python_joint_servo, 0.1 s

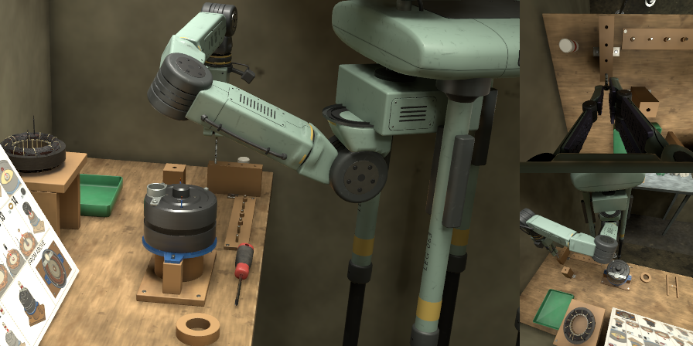R joints 8 113 73 111 63 96 80, 376 -392 155, 0 0 -100, 40 92 0, 8. Torso joints 598. Base. Camera 954 1372 768, -34 -87 -36, -94 34 6
arm.servo_j([0.133, 1.968, 1.281, 1.936, 1.093, 1.675, 1.398])
arm.gripper.move(0.008)
torso.move(0.598)
base.move(0.000, 0.000, 0.000)

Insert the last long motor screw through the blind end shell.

arm.servo_j([0.138, 2.005, 1.235, 1.882, 1.047, 1.724, 1.406])
arm.gripper.move(0.000)
